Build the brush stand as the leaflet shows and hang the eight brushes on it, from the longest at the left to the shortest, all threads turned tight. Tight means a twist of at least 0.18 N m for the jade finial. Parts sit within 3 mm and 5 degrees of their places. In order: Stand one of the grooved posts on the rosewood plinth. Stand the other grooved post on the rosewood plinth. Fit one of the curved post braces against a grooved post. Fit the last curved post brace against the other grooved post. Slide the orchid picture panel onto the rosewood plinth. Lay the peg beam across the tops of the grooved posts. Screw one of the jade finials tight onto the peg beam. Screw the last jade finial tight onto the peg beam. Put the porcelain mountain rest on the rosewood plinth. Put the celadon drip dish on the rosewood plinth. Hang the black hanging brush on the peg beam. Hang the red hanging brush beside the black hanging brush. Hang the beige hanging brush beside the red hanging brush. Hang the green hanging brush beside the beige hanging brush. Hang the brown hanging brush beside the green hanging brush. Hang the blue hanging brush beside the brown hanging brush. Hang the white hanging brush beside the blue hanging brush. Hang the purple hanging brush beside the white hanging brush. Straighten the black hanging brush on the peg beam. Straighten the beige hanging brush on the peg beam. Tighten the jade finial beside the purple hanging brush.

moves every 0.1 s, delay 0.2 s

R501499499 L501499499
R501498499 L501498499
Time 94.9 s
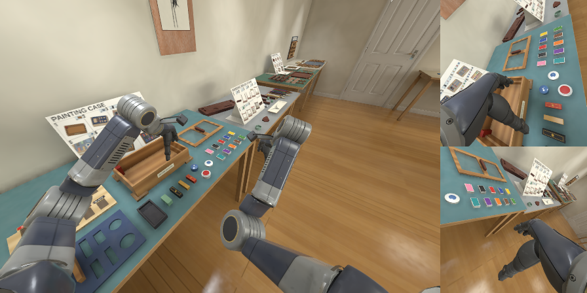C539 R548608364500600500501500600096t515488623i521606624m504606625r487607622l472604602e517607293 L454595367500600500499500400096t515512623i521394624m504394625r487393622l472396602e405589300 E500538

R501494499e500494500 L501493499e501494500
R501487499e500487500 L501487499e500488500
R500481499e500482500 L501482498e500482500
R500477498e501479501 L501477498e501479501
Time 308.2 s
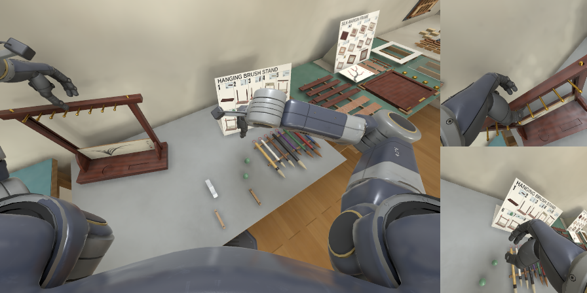C558 R522608335500600499501501600028t515525625i524568626m506568626r490540566l478539560e599575303 L385578344501600501518500402046t515484624i524422625m506422625r490460566l479461558e382586268 E500557

L533472486500509500500e489464486
L541479484500510500500e491467484
L545488484500509500500e494474486
L547499486500508500500e497484492
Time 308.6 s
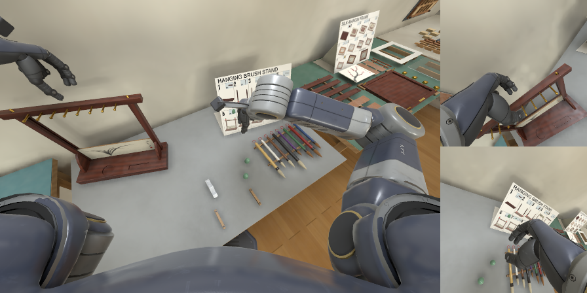C558 R522602335500600499501501600028t515525625i524568626m506568626r490540566l478539560e598571304 L397566340501600501507501400047t515484624i524422625m506422625r490460566l478461559e377572264 E500557

L548509487500506500500e500495501
L548515488500505499500e502503508
L548518489500504499500e503506513
L548521489500504500500e504505516
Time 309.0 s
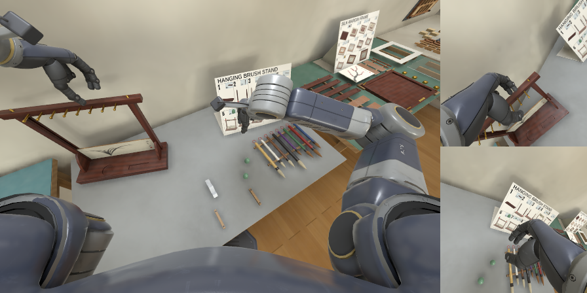C558 R522602335500600499501501600028t515525625i524568626m506568626r490540566l478539560e598571304 L417567334500600501496501400047t515484624i524422625m506422625r490460566l478461559e375564260 E500557

L547523490500504500500e505504518
L546524491500503500500e506502521
L546526491500503500500e508503525
L545527491500503500500e509503527
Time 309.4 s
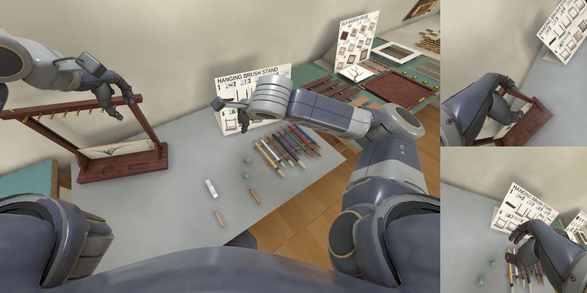C558 R522602335500600499501501600028t515525625i524568626m506568626r490540566l478539560e598571304 L440578329500600501490501400047t515484624i524422625m506422625r490460566l478461559e377566269 E500557

L545527491500503499500e513501530
R500499499 L544528491500503499500e516501532
L544528491500503500500e519501536
L543529492e525502539
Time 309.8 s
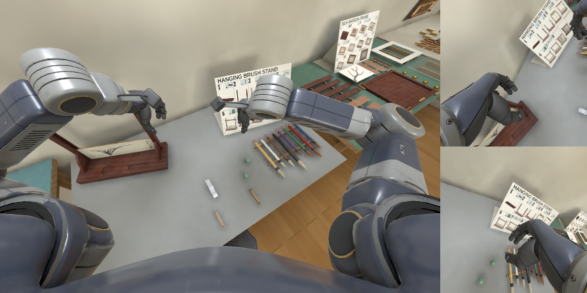C558 R522602335500600499501501600028t515525625i524568626m506568626r490540566l478539560e598571304 L457589326500600500486500401047t515484624i524422625m506422625r490460566l478461559e381566278 E500557

L542530493500502500500e528504538
L541532493e534507537
L541534493e537511536
L540534494e539514532
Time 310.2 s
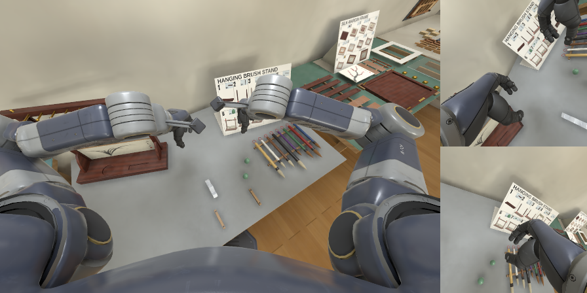C558 R522602335500600499501501600028t515525625i524568626m506568626r490540566l478539560e598571304 L475603322500600500483500401047t515484624i524422625m506422625r490460566l478461559e392567295 E500557

L539534494e540516527
L539535494500501500500e542519522
L539535494e541518519
L538534494
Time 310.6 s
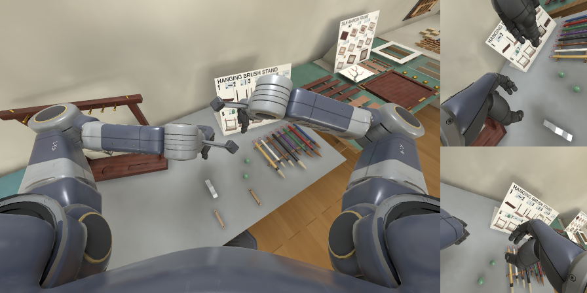C558 R522602335500600499501501600028t515525625i524568626m506568626r490540566l478539560e598571304 L493619320500600500483500402047t515484624i524422625m506422625r490460566l478461559e409573309 E500557

L538534494
L539535494
L539535494
L537534494501501499500
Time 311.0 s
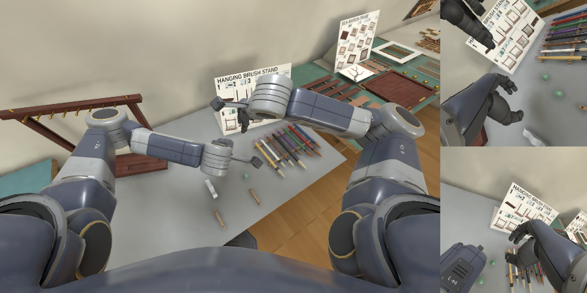C558 R522602335500600499501501600028t515525625i524568626m506568626r490540566l478539560e598571304 L510634317500600500482499402047t515484624i524422625m506422625r490460566l478461559e428581315 E500557

L536532495
L532529495
L527524496
L518516497
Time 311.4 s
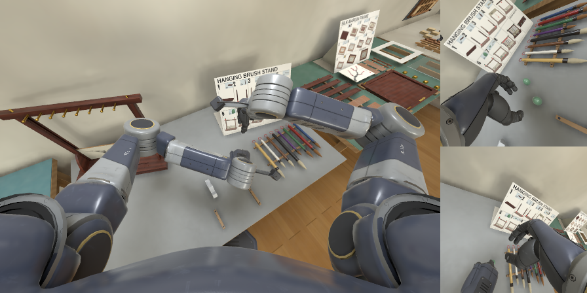C558 R522602335500600499501501600028t515525625i524568626m506568626r490540566l478539560e598571304 L526649315500600500481500402047t515484624i524422625m506422625r490460566l478461559e446591315 E500557

L507506498
hold
hold
L499499500500500500500
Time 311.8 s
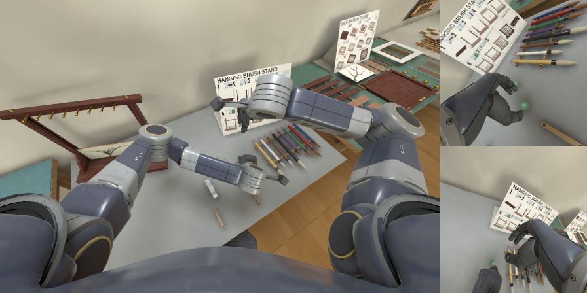C558 R522602335500600499501501600028t515525625i524568626m506568626r490540566l478539560e597571304 L533655314500600500481500402047t515484624i524422625m506422625r490460566l478461559e454595312 E500557

hold
hold
hold
L498500499
L497500499
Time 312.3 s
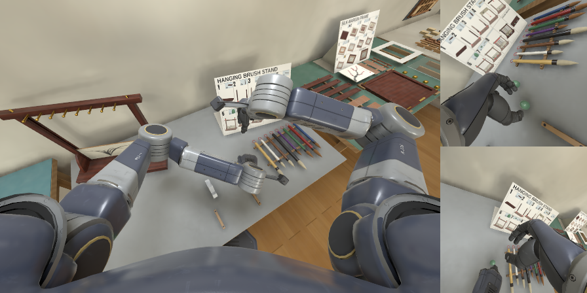C558 R522602335500600499501501600028t515525625i524568626m506568626r490540566l478539560e597571304 L533655314500600500481500402047t515484624i524422625m506422625r490460566l478461559e454595313 E500557

hold
hold
R499500500
L500500499
L500506499
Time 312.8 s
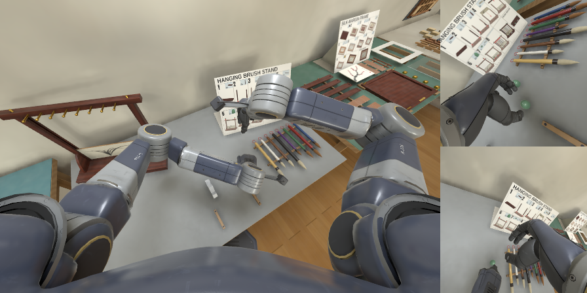C558 R522602335500600499501501600028t515525625i524568626m506568626r490540566l478539560e598571304 L532655314500600500481500402047t515484624i524422625m506422625r490460566l478461559e453595312 E500557

R499499498 L499513499t500495500i500504500m500504500
L499517499t501496500i500502500m500502500e500504498
R499499499 L499518499t501492499i500504500m500504499r500500498l500499498e500504497
L499517499t500499500i500501500m500501500r500500501l501500500e500505497
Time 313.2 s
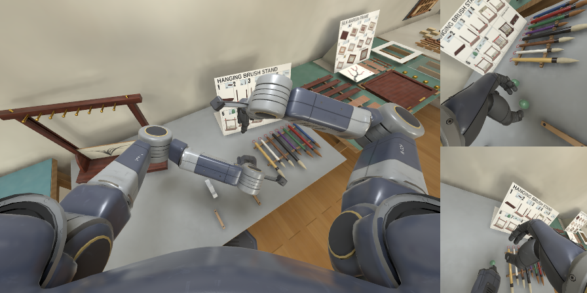C558 R522602335500600499501501600028t515525625i524568626m506568626r490540566l478539560e597571304 L532659314500600500481500402042t515482625i524424625m506424625r490460566l478461559e453596312 E500557

L499514499t500496499i500503499m500503499r500500499l501500500
L499510499t500502500i500501500m500501500r500500501l500500501
L500506499
hold
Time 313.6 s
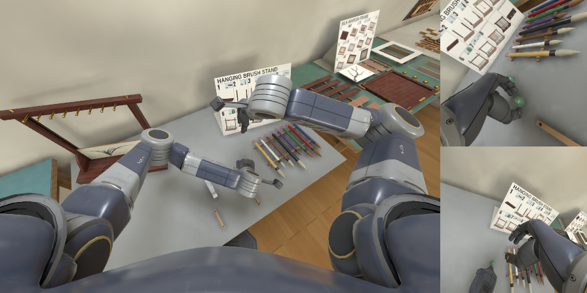C558 R522602335500600499501501600028t515525625i524568626m506568626r490540566l478539560e597571304 L532666314500600500481500402036t515478624i524427625m506426625r490460565l479461559e453598311 E500557

Lt500497500i500503500m500503500
Li500505500m500504500
Lt500496500i500505500m500504500
Lt500497500i500505500m500504500
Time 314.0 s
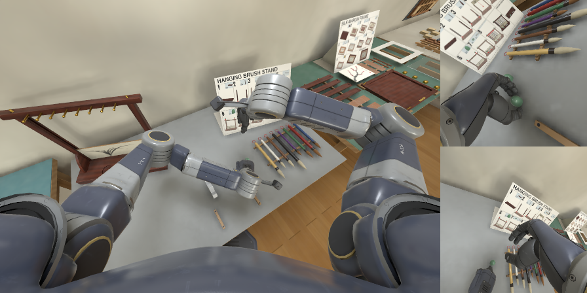C558 R522602335500600499501501600028t515525625i524568626m506568626r490540566l478539560e597571304 L532667314500600500481500402034t515478624i524429625m506429625r490460566l478461559e454599310 E500557

Lt500497500i500505500m500504500
Lt500497500i500505500m500504500
Lt500497500i500505500m500504500
Lt499497500i500505500m500504500
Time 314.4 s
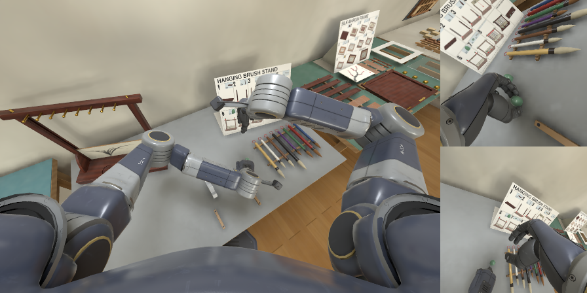C558 R522602335500600499501501600028t515525625i524568626m506568626r490540566l478539560e597571304 L532667314500600500481500402025t515474624i524435625m506433625r490460566l478461559e454599310 E500557

Lt499501500i500501500m500504500
Lt500497499i499502499m500501499
Lt501492498i499503499m500502499r500500498l501500498
L499499499t501491498m500501499r500500497
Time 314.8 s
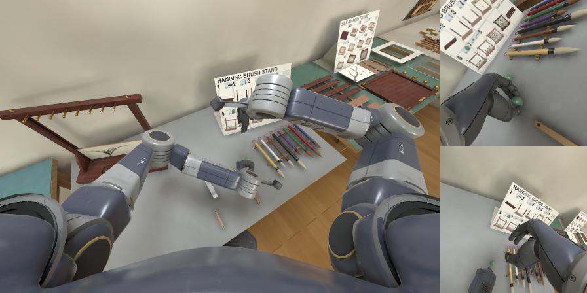C558 R522602335500600499501501600028t515525625i524568626m506568626r490540566l478539560e597571304 L532667314500600500481500402021t515473624i524438626m506437625r490460566l478461559e454599310 E500557

L499494499i500504499m500502499r500500497l501500497
L499487500i499505499m500503499r500500497
L499478500m500504499r500500497l501500498
L499472500t501492499r500500497l500500498e499488507
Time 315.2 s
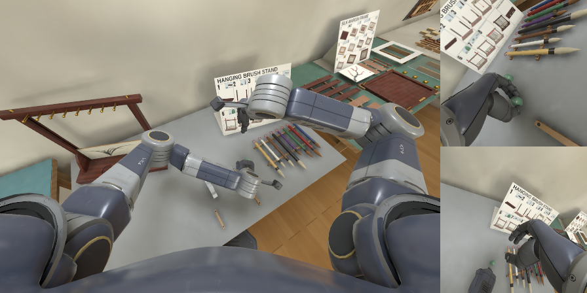C558 R522602335500600499501501600028t515525625i524568626m506568626r490540566l478539560e597571304 L532666314500600500481500402019t515471624i524438626m506436625r490460563l479461557e453599310 E500557

L499472499i499505498r500500497l500500498e500487507
L500476499t501491498l500500498e500489505
L500486499m500504498r500499497l500499498
hold
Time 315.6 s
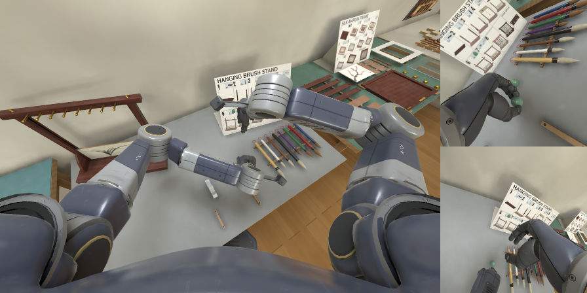C558 R522602335500600499501501600028t515525625i524568626m506568626r490540566l478539560e597571304 L532654314500600500481500402019t515472624i523439625m506437625r490460559l479461554e453593313 E500557

Lt501491498l500499499
Lt501490498r499499499l500499499
E502500
Lr500499499l500499499 E519500
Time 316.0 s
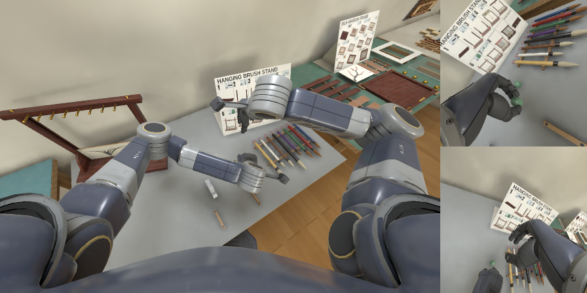C558 R522602335500600499501501600028t515525625i524568626m506568626r490540566l478539560e597571304 L532652314500600500481500402018t515472624i523439625m506437625r490459557l478460552e453593313 E500557

E548500
E580500
E601500
E604500
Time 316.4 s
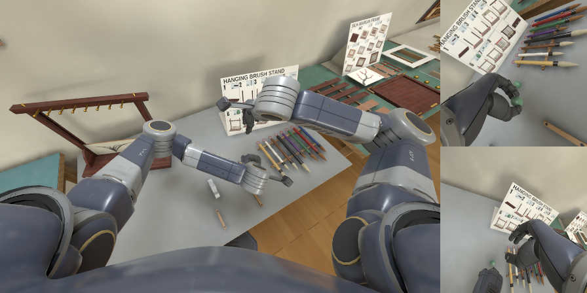C558 R529602334500600499509501600028t515525625i524568626m506568626r490540566l478539560e602571297 L538653312500600500474500403018t515471625i523439625m506437625r490458556l478458551e459593316 E504557

E585500
E553500
hold
hold
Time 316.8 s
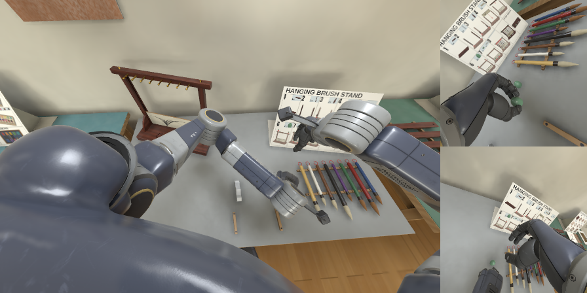C558 R568602313499600499549501587028t515525625i524568626m506568626r490540566l478539560e619571249 L567653289500600500437500423018t515471625i523439625m506437625r490458556l478458551e497593326 E528557

L499499500
hold
hold
hold
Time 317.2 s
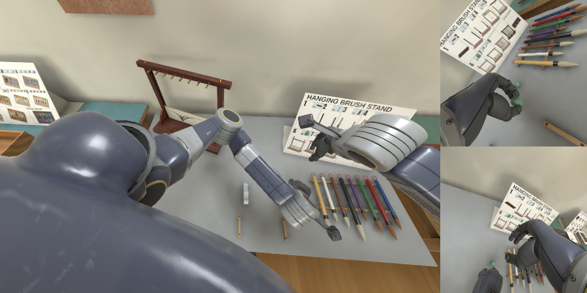C558 R575602307499600500556501583028t515525625i524568626m506568626r490540566l478539560e620571239 L572652284500600500430500429018t515471625i523439625m506437625r490458556l478458551e505593326 E534557

L489493506500499500500
L478487514500498500500
L469482520500497500500t501489497m500505499r499499500e474493520
L463478524500496500500i500506499e468490523
L460476526500495500500e463489523
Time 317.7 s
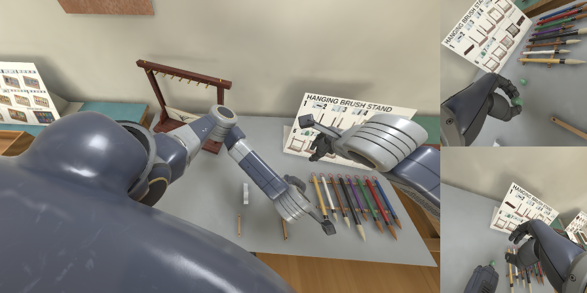C558 R575602307499600500556501583028t515525625i524568626m506568626r490540566l478539560e620571239 L566649288500600500431500427018t515471625i523439625m506437625r490458556l478458551e501593330 E534557

L459476527500495501500i499506498m499505498e459488521
L459475527500495501500e456487518
L458475527500495500500e451485516
L458475527500495500500e449483512
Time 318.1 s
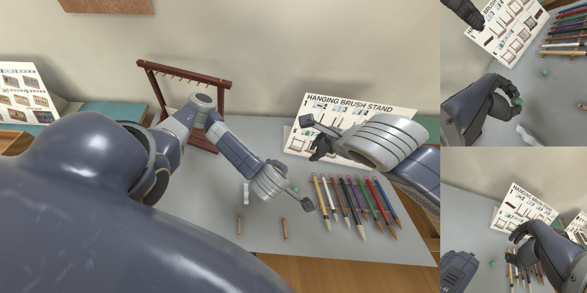C558 R575602307499600500556501583028t515525625i524568626m506568626r490540566l478539560e621571239 L549638300500600500437500422018t515471624i524439626m506437625r489457556l478458551e486588339 E534557

L458476527500495501500e445483508
L459475527500494501500e444484502
L459475527501492501500e444482498
L459475526501490501500e445483493
